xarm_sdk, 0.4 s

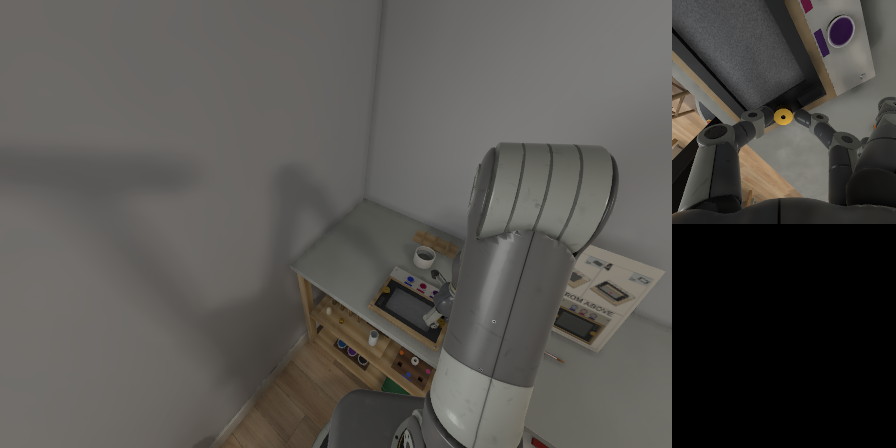R 418 -133 50, 1 -2 -100, 42 -91 2, 27, tips 0 -26 176, 30 121 160, 0 25 178, -30 122 159. Base. Camera 23 166 808, 73 9 -68, 12 -99 0
arm.set_servo_cartesian([417.8, -132.8, 50.4, 178.8, -0.1, 24.8])
arm.set_gripper_position(153)
arm.move_thumb(0.0, -26.2, 175.7)
arm.move_index(30.3, 120.9, 160.0)
arm.move_middle(0.0, 24.6, 177.8)
arm.move_ring(-30.3, 121.5, 159.4)
base.move(0.0, 0.0, 0.0)

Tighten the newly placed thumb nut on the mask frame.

arm.set_servo_cartesian([417.4, -132.7, 50.1, 178.9, 0.0, -12.8])
arm.set_gripper_position(44)
arm.move_thumb(0.0, -25.5, 175.9)
arm.move_index(30.3, 124.2, 156.7)
arm.move_middle(0.0, 18.1, 177.8)
arm.move_ring(-30.3, 124.3, 157.3)
